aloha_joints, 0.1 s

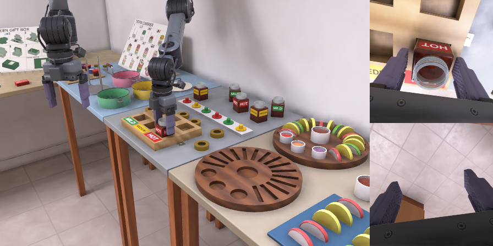R joints 19 2 -1 82 15 -99 15, 546 -276 208, 5 0 -100, 49 87 2, 94. L joints 25 -8 -27 47 -16 -72 -32, 498 20 55, 0 0 -100, 97 26 0, 68. Torso joints 786. Base. Camera 1561 -265 573, -86 29 -42, 33 94 -3
[0.444, -0.140, -0.474, 0.816, -0.280, -1.264, -0.552, 0.72, 0.325, 0.035, -0.013, 1.439, 0.260, -1.721, 0.264, 1.00, 0.786, 0.000, 0.000, 0.000]

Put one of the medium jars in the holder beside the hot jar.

[0.433, -0.136, -0.467, 0.853, -0.289, -1.291, -0.548, 0.72, 0.325, 0.035, -0.013, 1.440, 0.260, -1.721, 0.264, 1.00, 0.786, 0.000, 0.000, 0.000]
